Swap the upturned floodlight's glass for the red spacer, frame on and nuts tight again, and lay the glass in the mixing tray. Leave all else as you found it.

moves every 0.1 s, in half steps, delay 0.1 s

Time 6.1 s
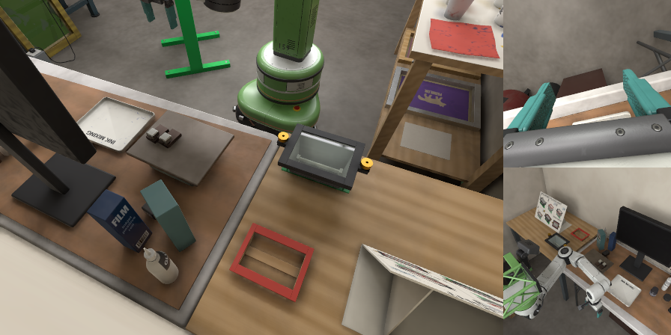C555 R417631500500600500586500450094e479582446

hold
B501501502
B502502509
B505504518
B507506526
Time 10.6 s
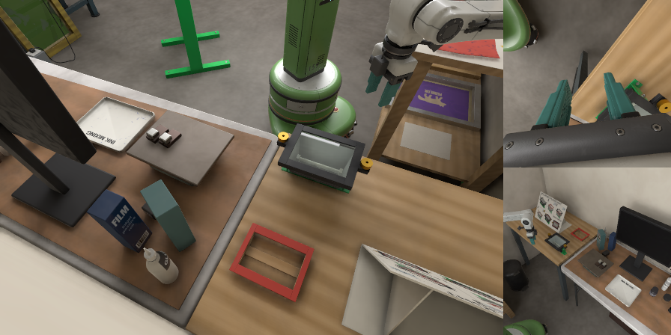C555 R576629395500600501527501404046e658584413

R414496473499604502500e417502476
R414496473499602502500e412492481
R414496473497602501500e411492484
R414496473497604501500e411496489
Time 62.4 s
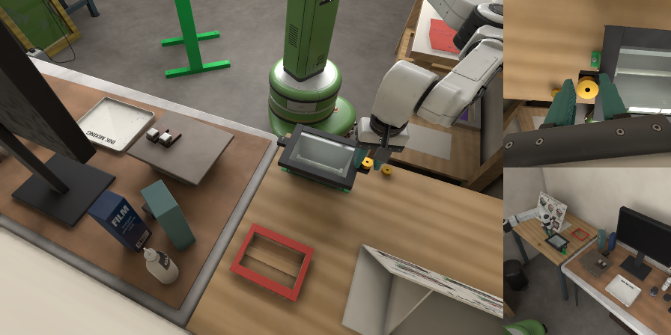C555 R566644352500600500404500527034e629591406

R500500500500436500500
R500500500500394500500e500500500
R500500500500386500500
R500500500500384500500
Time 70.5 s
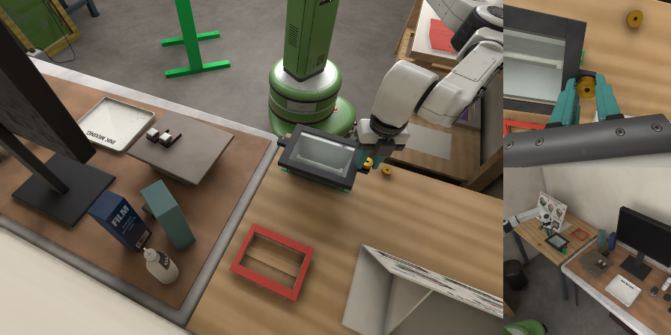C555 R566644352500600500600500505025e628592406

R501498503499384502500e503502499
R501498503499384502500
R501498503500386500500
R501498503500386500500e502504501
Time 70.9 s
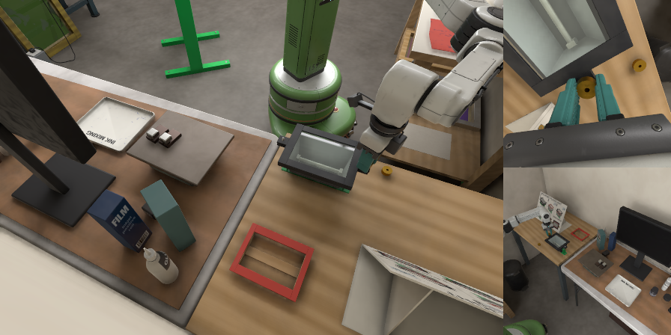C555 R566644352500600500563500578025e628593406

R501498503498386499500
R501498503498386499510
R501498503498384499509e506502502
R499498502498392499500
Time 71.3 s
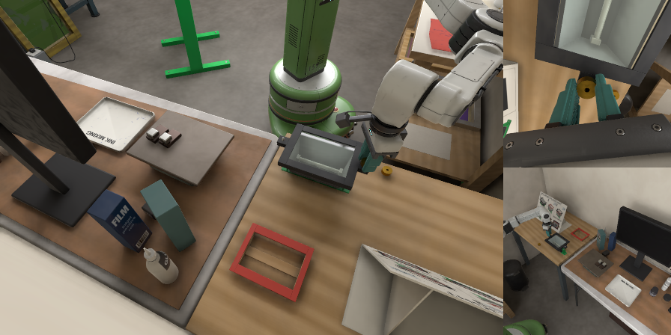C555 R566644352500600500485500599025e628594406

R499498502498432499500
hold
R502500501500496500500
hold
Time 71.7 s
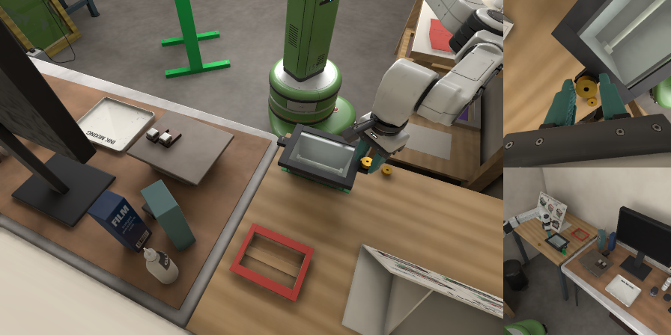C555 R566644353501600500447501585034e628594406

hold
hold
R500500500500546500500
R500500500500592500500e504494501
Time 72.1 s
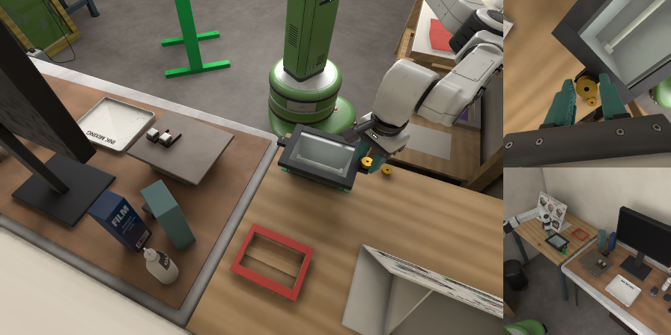C555 R566644353500600500449500586034e628594406

R500500500500614500500
R500498500500614500500
R500500500500614500500e499494497
R500498500500614500500
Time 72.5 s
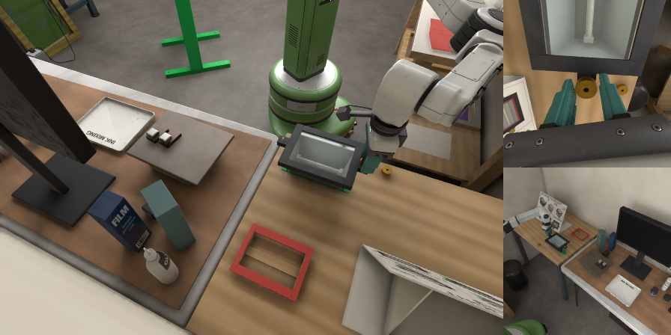C555 R566644352500600500528500596034e628594406

R500498500501614498500
R497498501500614500500e500496500
R499500502500616500500
R502500501501616498500
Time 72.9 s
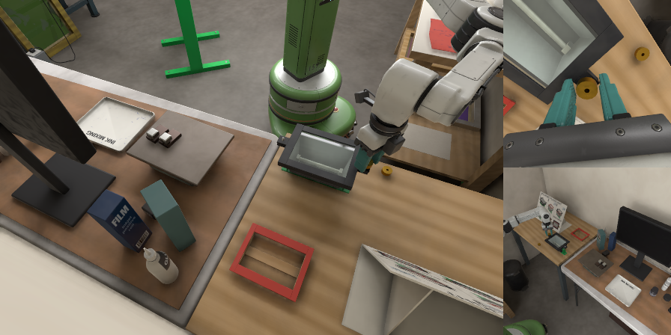C555 R566644353500600499590500544034e628593406

R500500500501614498500e498496499
R498498499500614500500
R500498500502614501500
R500500500501614498500e498494499
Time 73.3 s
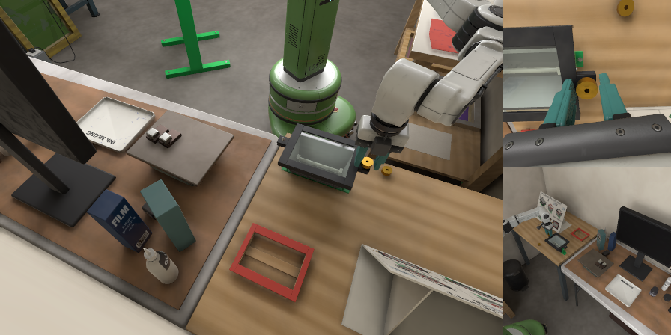C555 R566644352500600499593500463034e629592406

R500500500501614498500
R500498500500616500500
R499498502500616500500e503494499
R499500502500614500500
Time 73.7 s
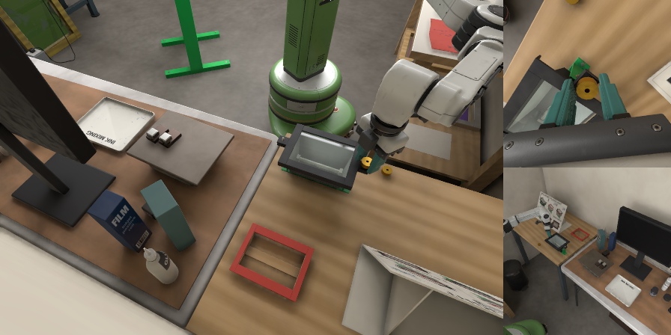C555 R566644352500600500535500406034e628592406

R500498500500614500500
R500498500500614500500
R500500500501614498500e500494500
R500500500501614498500
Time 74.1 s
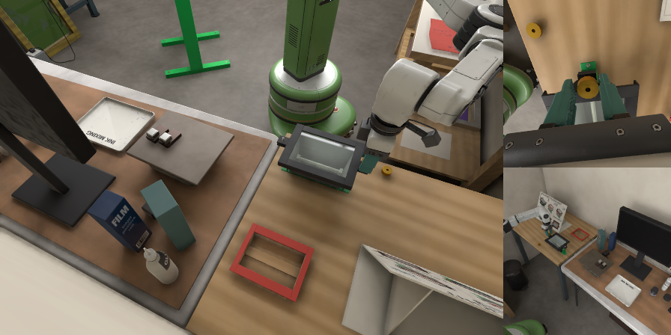C555 R566644353500600500454500411034e629591406

R500498500500614500500
R500500500500616500500e503498499
R500500500500616500500
R500498500500614500466
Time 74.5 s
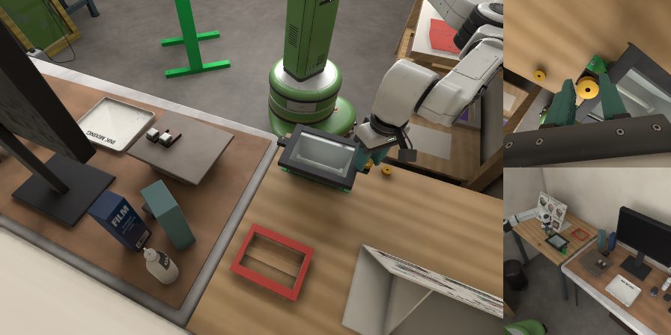C555 R566644352500600499403500475034e629591406

R500500500500614500500e501498498
R500500500501600498500
R500498500500526500500
R500498500500444500500
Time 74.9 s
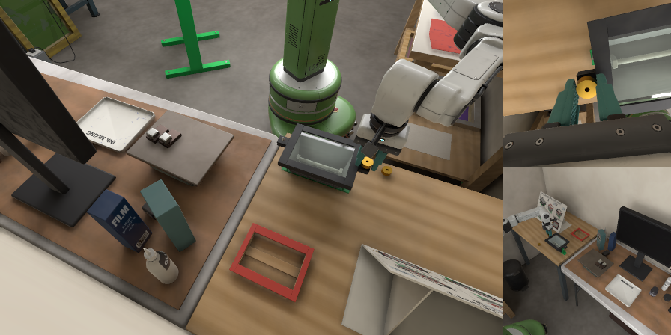C555 R566644352501600500411501545026e628590406

R500498500500402500500e501498498
R500498500500394500500
R502498501500394500500
R502498501500394500500e503500499
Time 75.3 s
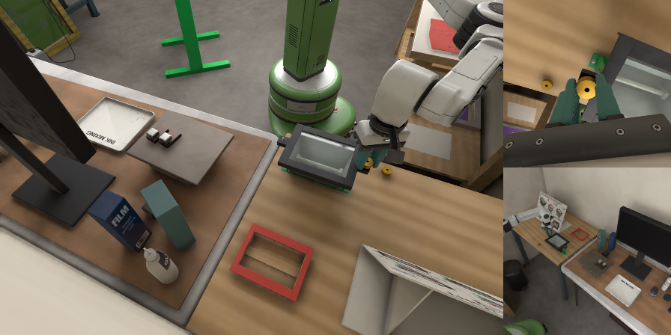C555 R566644352500600500402500480025e628590406

R502498501500396500500
R502498501498396499500
R502498501498394499500e504498499
R502498501497394501500
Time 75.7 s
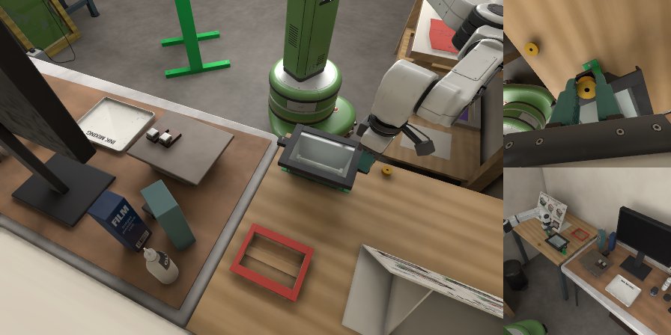C555 R566644352501600500443500418025e628591406

R502498501498394499500
R502498501500394500500e504502501
R501498503500394500500
R501498503498396499500
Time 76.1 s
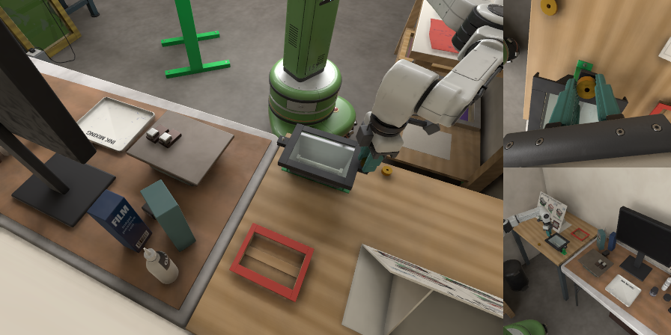C555 R565644352500600500517500401025e628591406

R501498503500396500500e504498499
R501498503500394500500
R501498503500394500500
R501500503500394500500
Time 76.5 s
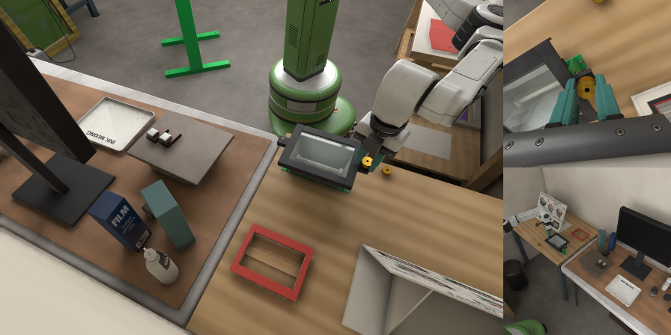C555 R566644352500600500581500441025e628591406

R501500503500394500500e504502501
R501500503500396500500
R501500503500396500500
R501500503500394500500e502502501
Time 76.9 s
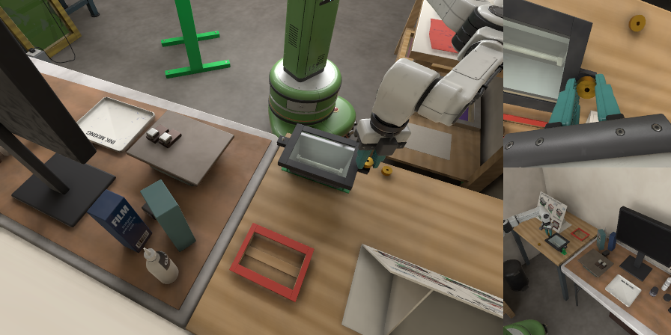C555 R566643352500600499599500513025e629592406

R501500503500394500500
R499498502500402500500
R499496502502438501500e496494499
R499492502
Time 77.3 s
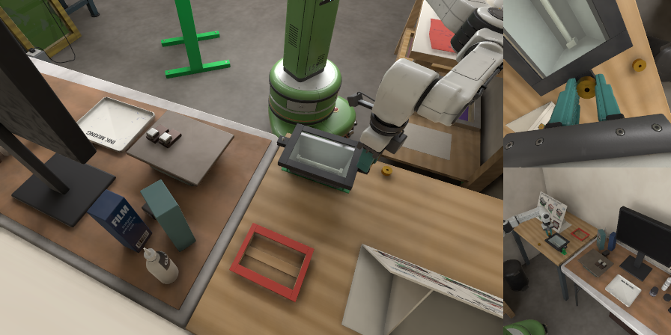C555 R566644352500600499566500575025e628593406

R501492503500496500500
hold
hold
hold
R500486500
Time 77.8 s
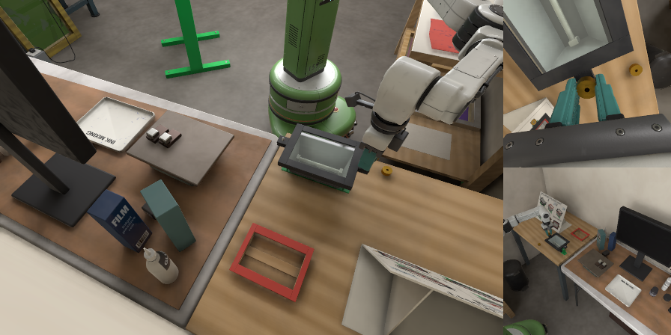C555 R566643353500600500562500578025e629592406

R505474497500504500500
R535478490500526500500
R566494483500552500500
R577512480500566500500
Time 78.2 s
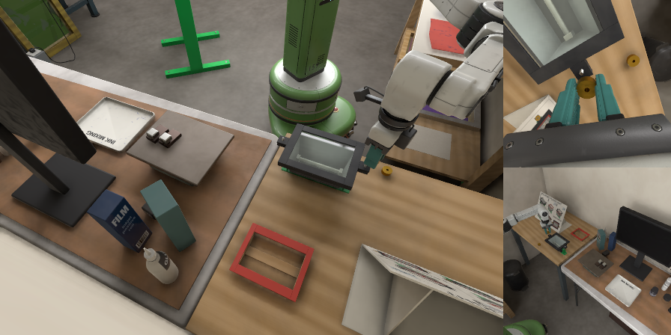C555 R571639351500600499572500570025e630590406

R571528482500566500500
R559544485501550498500
R550556488501530498500
R536570492e523532507
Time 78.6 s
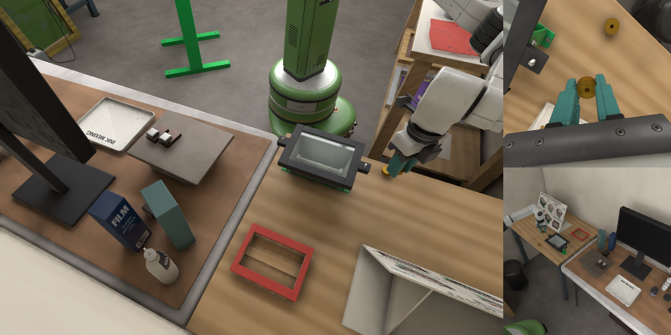C555 R585646348500600500594500535025e640594407

R523582495e515536507
R511592497500500500500e503546505
R504594499e494550505
R500574500e492538504
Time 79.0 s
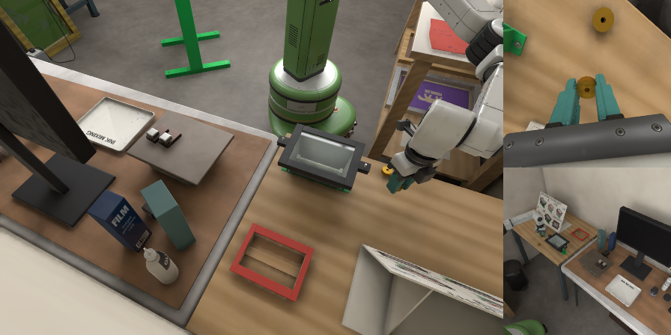C555 R589664346501600500595499532025e643602409

R500546500
R500520500
hold
hold
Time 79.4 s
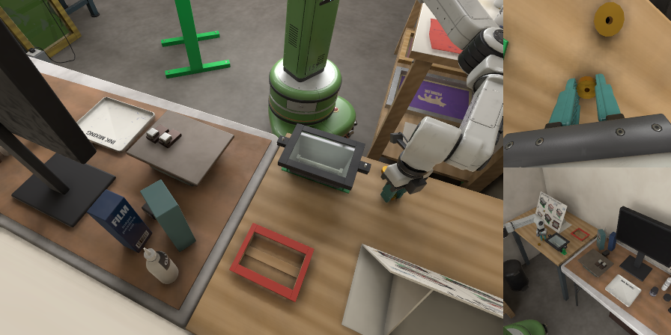C555 R589673346500600500595500532025e642608409

R500500500500500500517
hold
hold
hold
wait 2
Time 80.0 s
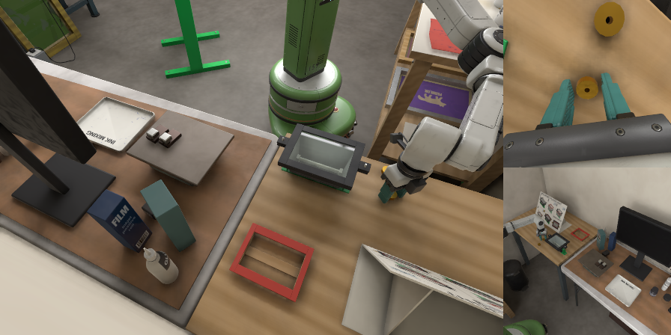C555 R589673346501600500595500532042e642608409

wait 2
R500454500
R499412502
R497394503
R491404508e504444495
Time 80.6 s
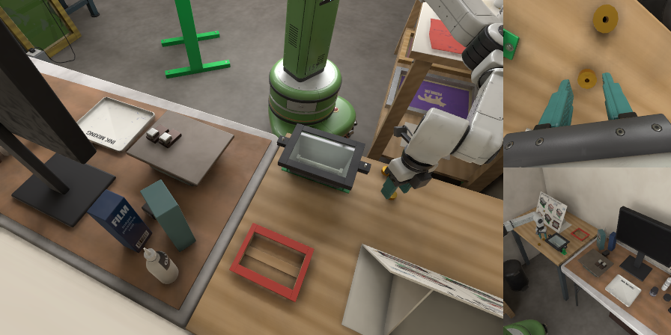C555 R589664346500600500595500532042e643603409

R481414513
R473426519500506500496
R465444525500536500500
R462458528500570500500
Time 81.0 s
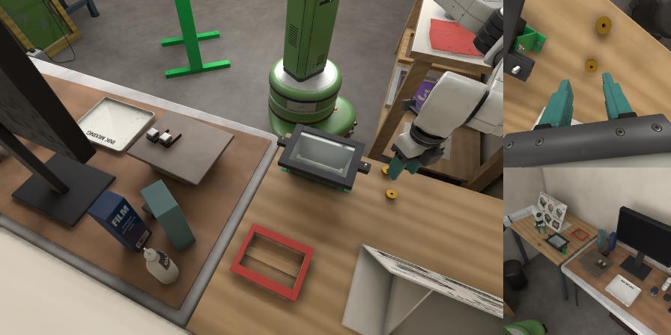C555 R586646349500600500595500531042e643594408

R458472533502588501500
R453480536503594499500e483486495
R446486539500596500500e477486493
R441492542500598500500e475492494
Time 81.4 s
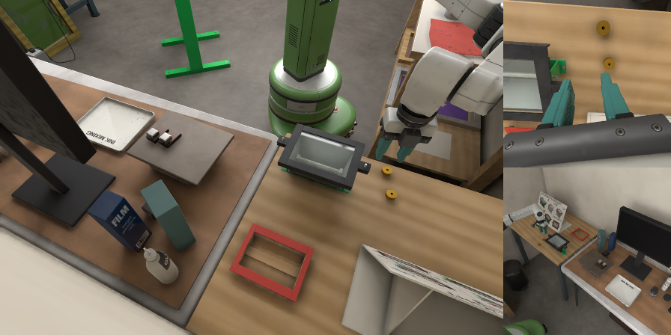C555 R577639356500600500596500473038e640590407

R439498546500598500500e474498496
R435500547500598500500e466500494
R437502545500596500500e466504494
R443500543500596500500e468502496
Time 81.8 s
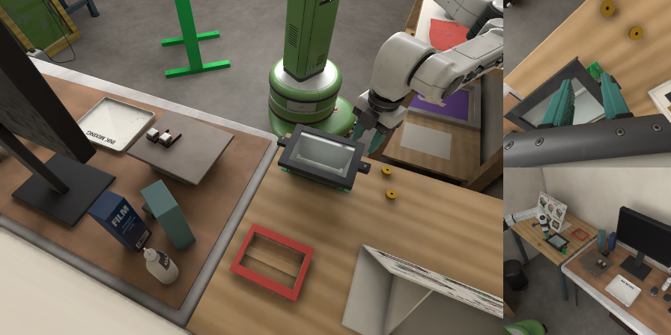C555 R564638365500600499555499416038e635589406

R448504538501596498500e466502496
R451506537501594498500e468502496
R446518539502582501500e465506497
R446528539502564501500
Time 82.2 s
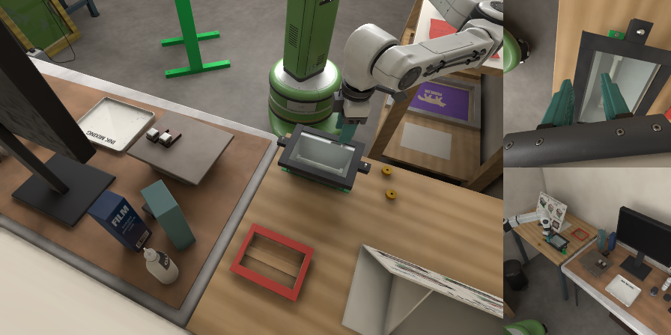C555 R552639373501600499488500401038e627590406

R464532528500536500500
R486530512500512500462
R500520500
R500508500
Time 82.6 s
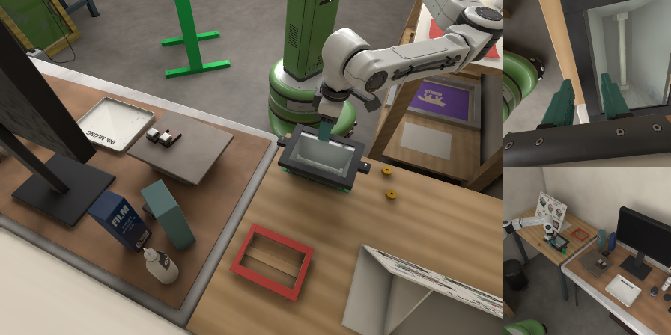C555 R545645379501600500459500409038e622593406

hold
hold
hold
hold
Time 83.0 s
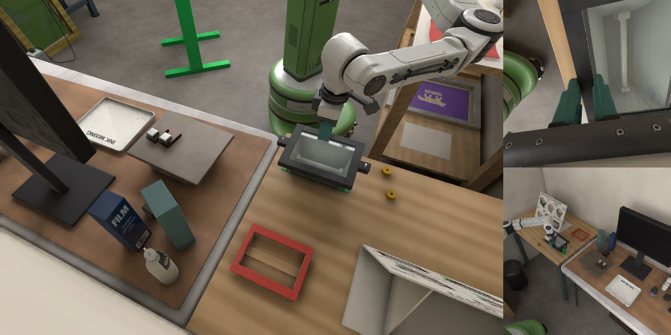C555 R545647379501600500459500409020e622594406

hold
R500482500
R500462500
R501432498
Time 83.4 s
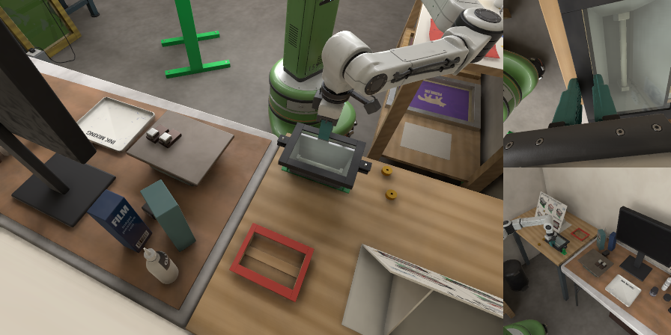C555 R545644379501600500459501409020e622593406

R508418494498498499500e504452501
R532432479497478501500e525458501
R556464463500456500500e539478502
R574488450500442500500e549496503
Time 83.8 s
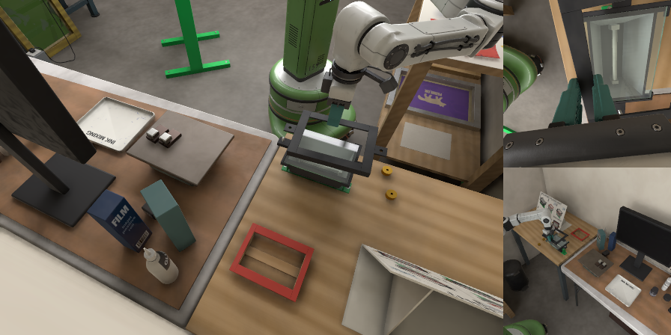C555 R549631376500600500469500405020e624585406

R578496447500438500500e555498507
R582498446498438499500
R583496444498438499500
R583498444498440499500
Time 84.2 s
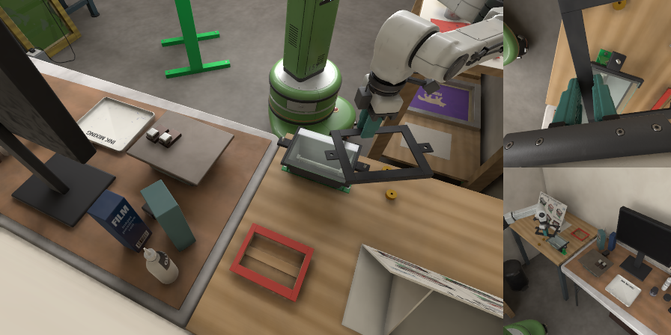C555 R566630365500600500514500401020e634585406

R582500446500440500500
R580498446498438499500e537494510
R582498446498438499500e533492508
R579500447498438499500e523496505
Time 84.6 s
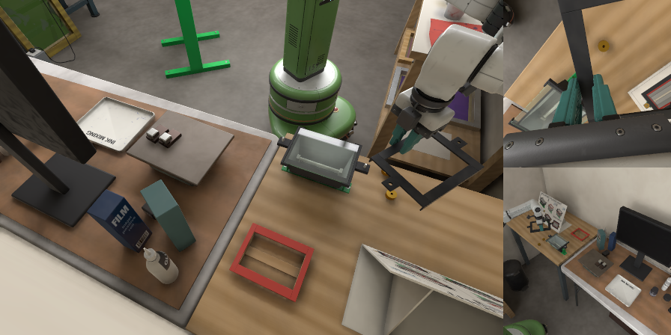C555 R583630353500600500556500417020e643585408

R574508450500438500500e517502505
R564518455498440499500e512504502
R556530463498446499500
R543550471498468499500
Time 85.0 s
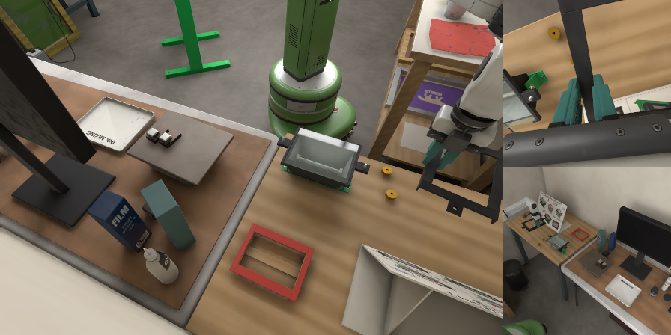C555 R598632343500600500587500450020e647585409

R531570481500488500500
R518584489
R508598494
R503606499
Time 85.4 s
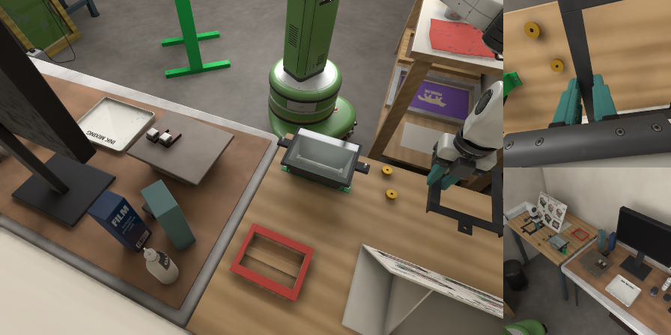C555 R604648339500600500591500459020e648592409

R500604500e493552502
R500584500e493538502
R500556500e495526503
R499526502e496512499
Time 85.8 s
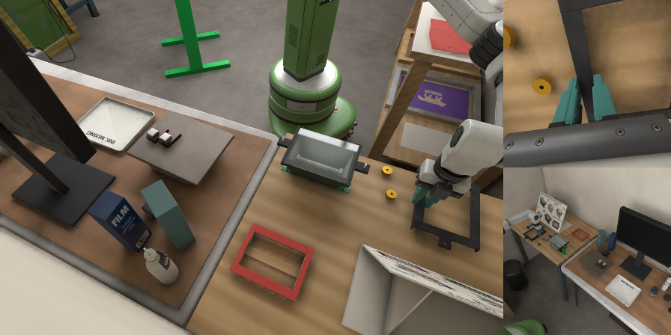C555 R605668339500600500591500459020e647603410

hold
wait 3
R500498500
R500498500500500500518
hold
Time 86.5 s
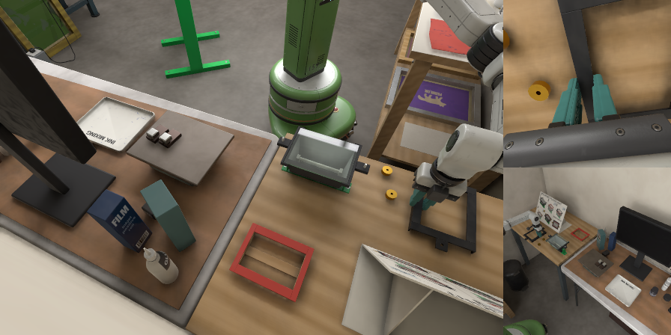C555 R604671339500600500591500459020e647605410

hold
hold
hold
hold
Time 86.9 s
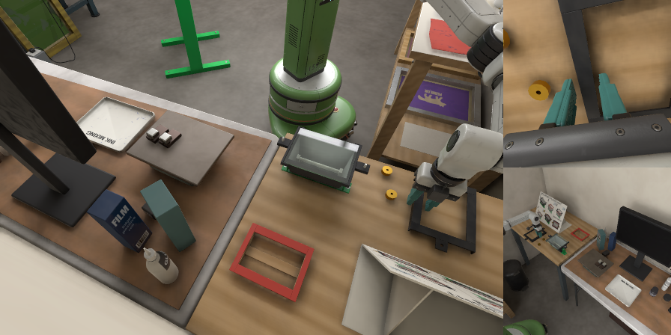C555 R604670339500600500591500459038e647605410

hold
hold
R500454500
R500408500
R500384500
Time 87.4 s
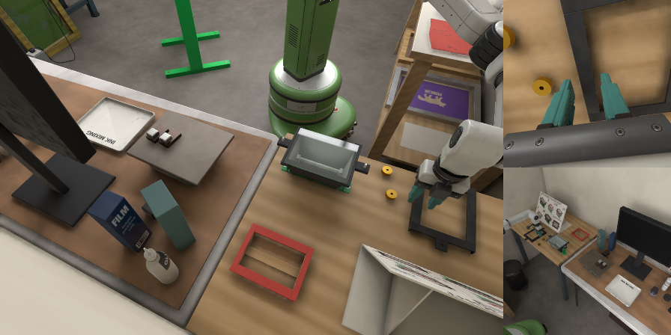C555 R604664339500600500591500459038e647604410

R500390500e503438497
R499388502
R499396502
R500434500
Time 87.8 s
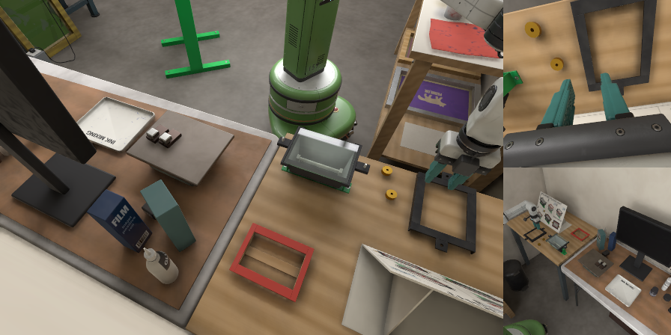C555 R604641339500600500591500459038e648591409

R500476500
hold
hold
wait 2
R500502500
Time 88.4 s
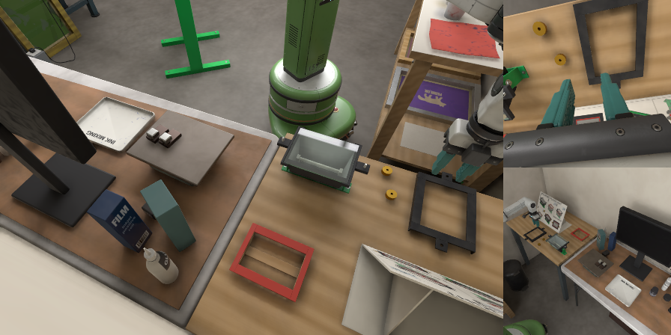C555 R604635339500600500591500459038e647587409

hold
hold
hold
B498499500
B493497500
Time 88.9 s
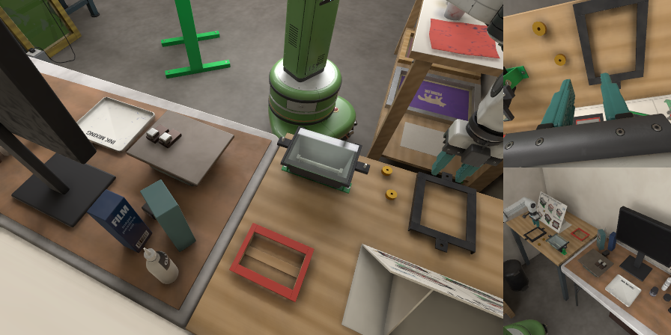C555 R604635339500600500591500459038e647587409

R497498501 B486494500
B479491500
B472487500
B465484500
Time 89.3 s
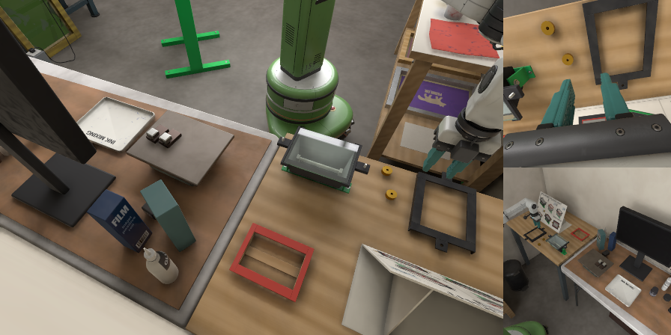C555 R599635342500600500591500459038e642587412

B459482500
B454480500
B449478500
B445476499
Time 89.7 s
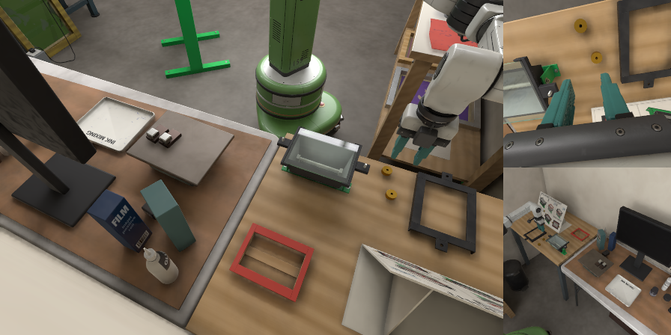C555 R583635352500600500591500459038e626587422

B442474499
B440473500
B438473500
B437473499
